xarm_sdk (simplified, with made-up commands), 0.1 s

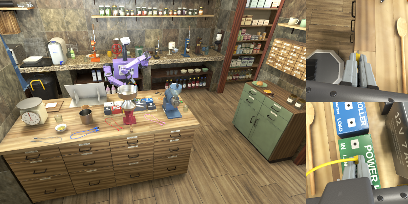R 661 38 84, 1 55 -84, 100 -1 0, 8. L 326 76 144, 7 56 -83, 99 -13 0, 8. Base. Camera 2392 -157 1128, -82 20 -53, 22 97 1
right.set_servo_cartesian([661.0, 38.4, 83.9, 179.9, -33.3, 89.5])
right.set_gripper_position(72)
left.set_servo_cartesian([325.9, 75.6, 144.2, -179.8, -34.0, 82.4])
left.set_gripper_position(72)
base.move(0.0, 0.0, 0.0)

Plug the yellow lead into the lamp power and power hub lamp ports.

right.set_servo_cartesian([661.2, 38.4, 72.4, 180.1, -33.0, 89.4])
right.set_gripper_position(2)
left.set_servo_cartesian([326.7, 75.7, 143.9, -179.7, -34.0, 82.4])
left.set_gripper_position(0)
base.move(0.1, 0.0, 0.0)
